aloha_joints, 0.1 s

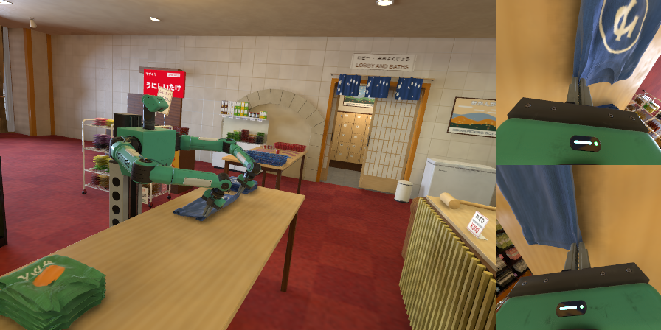R joints 85 34 -93 75 -76 102 -47, 622 -227 41, -41 0 -91, 91 -1 -41, 3. L joints 91 31 -104 73 111 -96 -50, 626 217 40, -41 1 -91, -91 1 41, 3. Torso joints 548. Base. Camera 1246 -1415 593, -33 92 -20, 93 35 10
[1.595, 0.542, -1.817, 1.278, 1.930, -1.678, -0.877, 0.03, 1.485, 0.587, -1.620, 1.303, -1.332, 1.772, -0.826, 0.03, 0.548, 0.000, 0.000, 0.000]

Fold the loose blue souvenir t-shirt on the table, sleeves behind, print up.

[1.576, 0.525, -1.817, 1.239, 1.923, -1.677, -0.897, 0.01, 1.470, 0.567, -1.625, 1.263, -1.339, 1.770, -0.848, 0.02, 0.548, 0.000, 0.000, 0.000]
